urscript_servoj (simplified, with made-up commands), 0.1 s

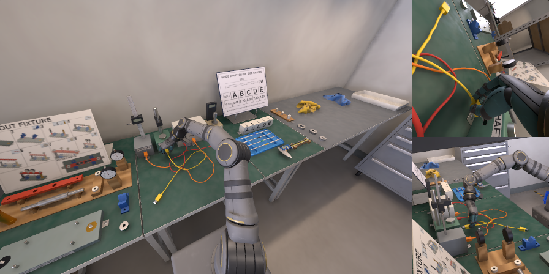R joints 30 51 47 68 5 55 -102, 608 87 44, 33 4 -94, -4 100 3, 10, tips 13 26 104, 20 47 106, 6 51 106. Torso joints 431. Base. Camera 18 122 595, 71 -33 -63, -42 -91 0
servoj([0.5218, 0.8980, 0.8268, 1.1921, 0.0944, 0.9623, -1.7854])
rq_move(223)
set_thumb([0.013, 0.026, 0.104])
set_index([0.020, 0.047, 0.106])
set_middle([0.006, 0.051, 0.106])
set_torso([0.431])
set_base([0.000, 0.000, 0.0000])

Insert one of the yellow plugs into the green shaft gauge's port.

servoj([0.4623, 0.9870, 0.8168, 1.0245, 0.0797, 1.0643, -1.8047])
rq_move(255)
set_thumb([0.014, 0.042, 0.099])
set_index([0.018, 0.039, 0.102])
set_middle([0.005, 0.043, 0.102])
set_base([0.000, 0.000, -0.0001])
